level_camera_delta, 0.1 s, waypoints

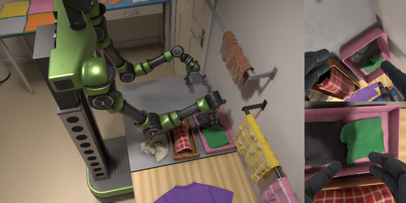R 300 1240 828, 19 98 -10, 19 -14 -97, 42, tips 0 -31 146, 12 29 147, -12 29 147. L 238 1225 1078, 26 87 -42, 85 -41 -32, 80, tips 0 49 145, 12 -48 147, -12 -49 147. Base. Camera 1397, -3 79 61, 100 3 0

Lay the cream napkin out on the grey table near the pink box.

R498495497500501500501t500500500i500501501m500501500 L500500500
